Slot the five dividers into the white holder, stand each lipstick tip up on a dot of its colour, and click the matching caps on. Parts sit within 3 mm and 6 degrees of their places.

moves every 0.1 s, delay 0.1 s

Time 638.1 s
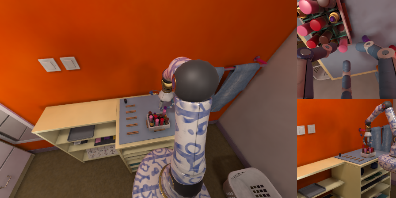C547 R523642370499600499563502578042t500471646i525515646m475515646e522535302

R522503548501515499500
R522504548501515499500
R522505547501516500500
R521506545501515500500
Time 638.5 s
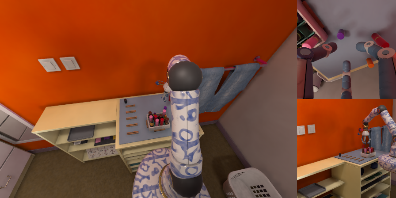C547 R532643391500600498579501562043t500471646i526515646m475515646e523545318

R520507542501513500500
R516507533501510500500
R510506523501507500500
R505504511
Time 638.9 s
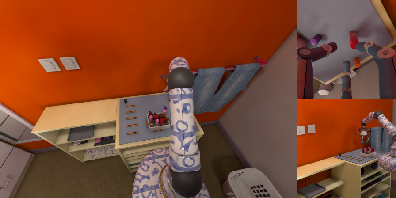C547 R541646409499600498590502544043t500471646i526515646m475515646e526560334

R502502504
hold
R500499500
hold
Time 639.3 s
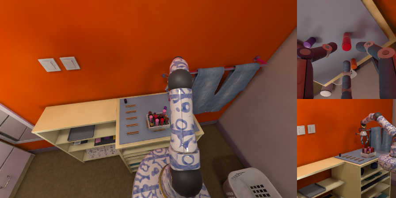C547 R541647411499600499590501543043t500471646i526515646m475515646e526561334

hold
hold
R500499500
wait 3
R500505500t500504500i496498500m504498500
R499510500
R499514500t500504500i496498500m504498500
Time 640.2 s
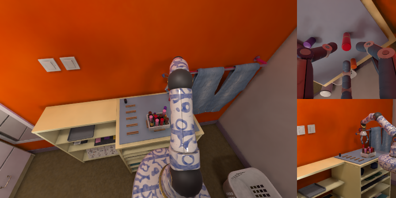C547 R541647411499600499590501543041t500472646i525514646m475514646e526561334

R500514500t500504500i496498500m504497500
R500511500t500504500i496498500m504497500
R500507500t500504500i496498500m504497500
R500504500t500504500i496497500m504498500
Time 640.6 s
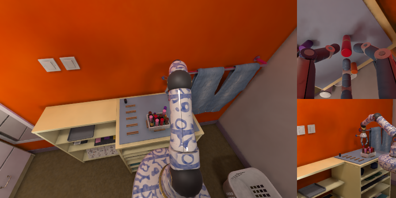C547 R541653411499600499590501543028t500478646i520511647m481511646e526563336

Rt500504500i496497500m504498500
R500500500t500504500i496497500m504498500
R499498499t500504500i496498500m504497500
R497491496t500502499i496498498m503498498
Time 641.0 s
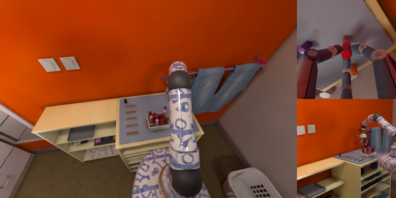C547 R541654411499600499590501543020t500482647i516509647m485509647e526563336

R495483490t500506497i491495495m509495495
R489475480t500510494i486492491m514492491
R483470472t500511495i486492492m515492492
R480469465m514492492
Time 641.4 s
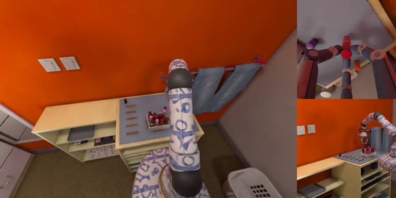C547 R539648407499600499590501543018t500483646i515508646m486508646e524557331

R478470461499499500500
R477471459499499500500
R476473458
R475476457499499500500
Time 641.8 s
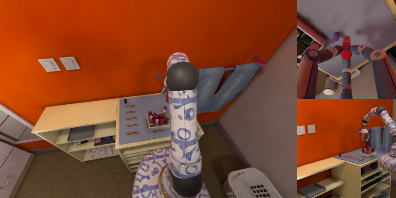C547 R530635391499600500590501544017t500483646i514508646m486508646e521543315

R475479457
R475484457499499500500
R477490459499499500500
R483500470
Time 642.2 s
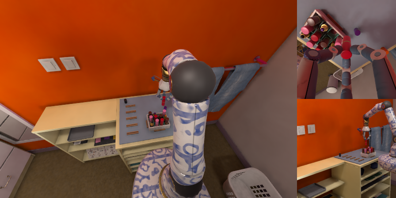C547 R520626373500600500589500545017t500483646i514508646m486508646e520533297

R489507481
R495508492
hold
hold
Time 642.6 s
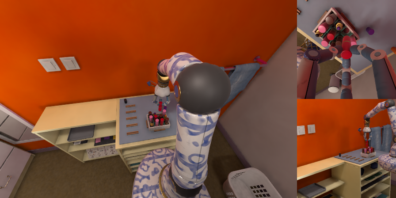C547 R515628364500600499589500546017t500483646i514508646m486508646e521531290

hold
R500507500
R501516501499500500500
R501526501
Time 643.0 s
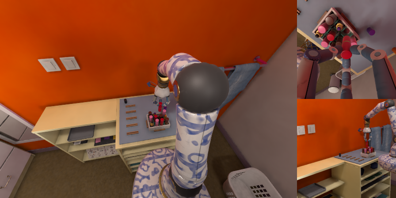C546 R515630364500600499589501546017t500483646i514508646m486508646e521531291

R500532501
R500533499
R500531499
R500525500
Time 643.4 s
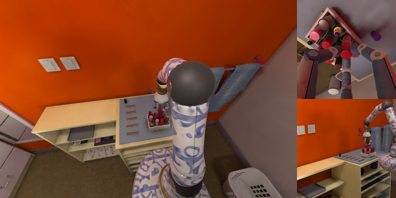C547 R515643364500600498589501546017t500483646i514508646m486508646e519533297

R500518500
R500509500
hold
hold
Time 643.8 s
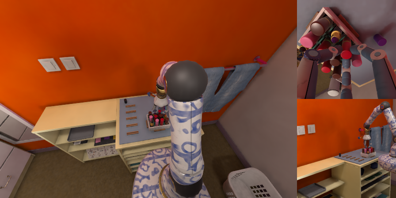C547 R515649364500600498589501546017t500483646i514508646m486508646e517535301

hold
R500500500t500505498i493496497m507496497
R500501500t500500501i499500500m501500500
Rt500499500i501500500m499500500
R500501499t500499500i501501500m499501500
Rt500498499i502501499m498501499
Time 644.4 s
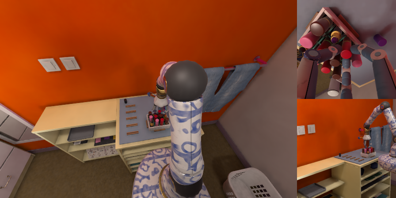C547 R515650364500600498589501546020t500481647i516509647m485509647e517535301

R500499500t500497499
R501492501t500491500i508505500m492505500
R502485502i508505501m491505501
R507483510500498500500t500494501i507504501
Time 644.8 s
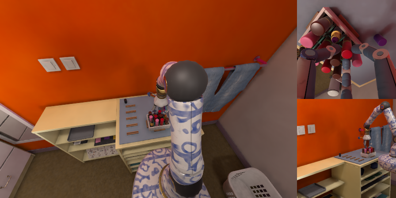C547 R515648364500600498589501546032t500475646i520512646m480512646e518535300

R514487521500497500500t500497500
R520500530500496500500
R522514533500496500500t500499500
R521523531501496500500
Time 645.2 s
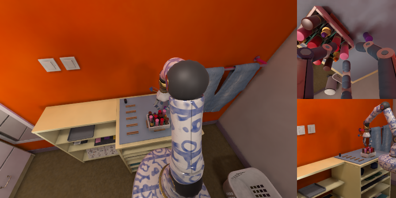C546 R521645374500600498587501550042t500471646i525514647m475514647e519539308

R518524527501496500500
R513522519501497500500
R507517511501498500500
R503510504
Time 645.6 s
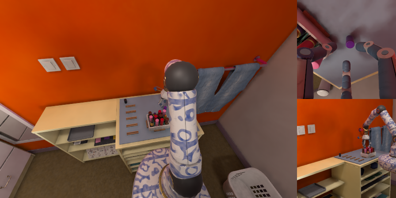C547 R527654383500600498584501554043t500470647i525514647m475514647e520544317

R501503501
hold
hold
R500505500t500503500i497499500m503499500
R500510500t500505500i495497500m505498500
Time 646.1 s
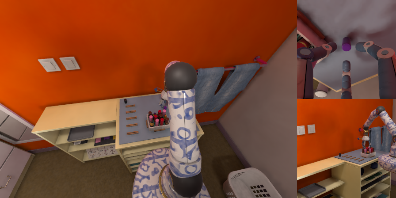C547 R528656384500600499584501554043t500470647i525514647m475514647e520546319

R500513499t500505500m505497500
R500513499t500505500i495497500m504497500
R500511500t500505500i495497500m504497500
R500508500t500505500i495497500m505497500
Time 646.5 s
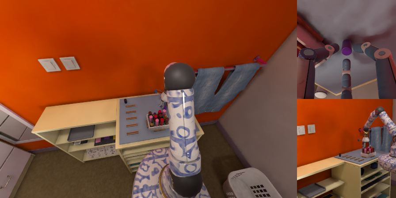C547 R528661384500600499584501554031t500476647i520512647m480512647e520547321

Rt500505500i495497500m505497500
Rt500505500i495497500m505497500
Rt500505500i495497500m505497500
R500498500t500502499i495498498m504498498
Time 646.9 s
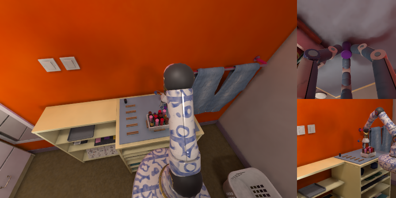C547 R528663384500600499584501554020t500482647i516509647m484509647e520548322

R500492499t500507496i490494494m510494494
R498483498t500511494i485491490m515491490
R495472495500499500500t500512494i485492491m515491491
R490464491500497500500
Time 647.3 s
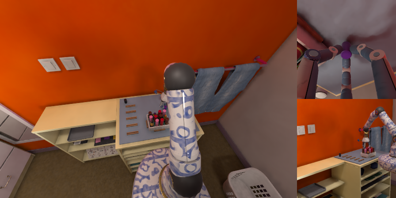C547 R528660384500600499584501554017t500483646i514507647m485508646e520547320

R485461485500496500500m514492492
R480462480500496500500
R475467475499496500500
R472471472499495500500
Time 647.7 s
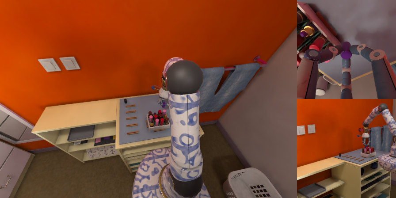C547 R522645378500600500581500558017t500483646i514507646m486508646e519539308

R471479471499495500500
R472486472500496500500
R478497479499497500500
R486504486499498500500
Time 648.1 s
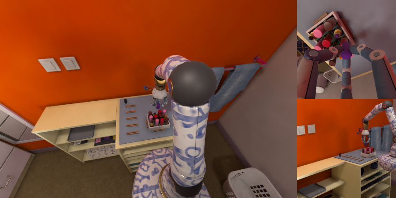C547 R510635366500600500577500563017t500483646i514507646m486508646e519533295

R493505494
hold
hold
hold
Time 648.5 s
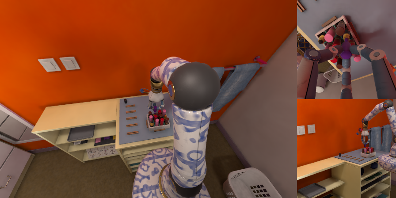C547 R507636362500600499576500565017t500483646i514507646m486508646e519532293

hold
R500508501t500510496i487494493m512492494
R500515501t500508496i489495494m509494495
R500518501t500506497i491496496m508495496
R500516500t500505498i493497497m507496497
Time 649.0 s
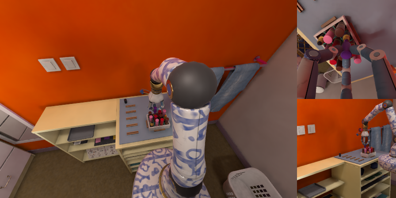C547 R507639363500600499576501565017t500483646i514508646m485508646e518533295

R500512500t500504498i494497497m506496497
R500507500i495497497m505497497
R500504500500500500500
R500504500t500503499i495498498m505497498
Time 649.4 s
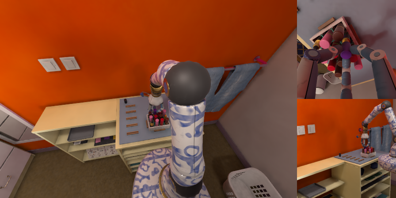C547 R507645363500600499576501565019t500482646i514508646m485508646e517534298

R500504500
R500503500i496498498m504497498
hold
R500501500
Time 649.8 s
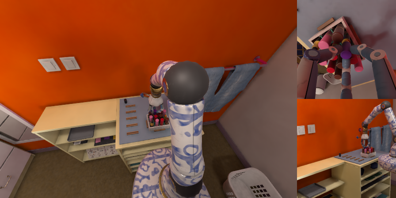C547 R507646363500600499576501565019t500482646i515508646m484508647e517534298

Rm504498498
hold
Rt500503499i497498499m503498499
Rt500501500i499499500m501499500
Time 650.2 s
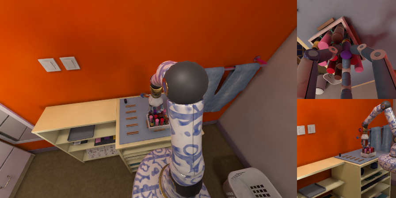C547 R507647363500600499576501565019t500482646i515508646m484508646e517534299

Rt500499500i501500500m499500500
Rt500498500i501501500m499500500
Rt500498500i502501500m498501500
Rt500498500i502501500m498501500
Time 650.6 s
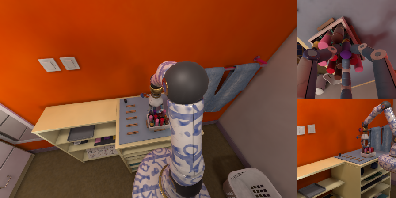C547 R507647363500600499576501565023t500480647i516509647m483509647e517534299

Rt500498500i503502500m498502500
hold
hold
R500496500t500503500i497499500m503499500
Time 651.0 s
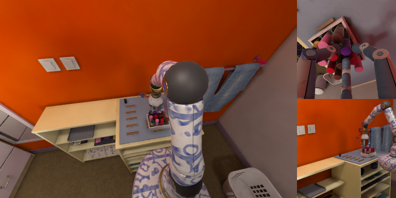C547 R507647363500600499576501565028t500478647i519511647m481511647e517534299

R500494500t500509500i492495500m508496500
R500495499t500504499i497498498m504498498
R500499498t500511495i486492492m514492492
Rt500504500i496498500m504498500
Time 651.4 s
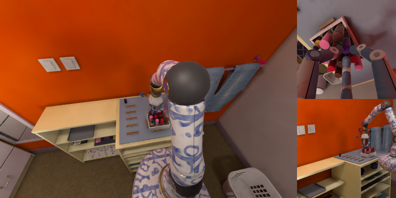C547 R507645363500600499576501565015t500484646i513507646m487508646e517534298

Rt500502501i500500502m500500502
Rt500500503i502501504m498501504
Rt500505498i494497497m506497497
Rt500501500i499500500m501499500
R500501500t500505498i494496497m506496497
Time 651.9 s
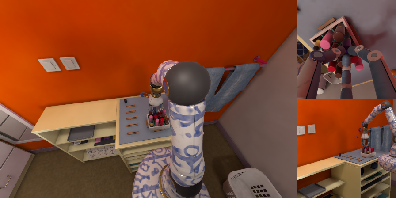C547 R507645362500600499576501565005t500490646i509505646m491505646e517534297

R500503500t500510495i488493493m512493493
R500507500t500501500i499500500m501500500
R500510500t500497502i503502502m497502502
R500509500
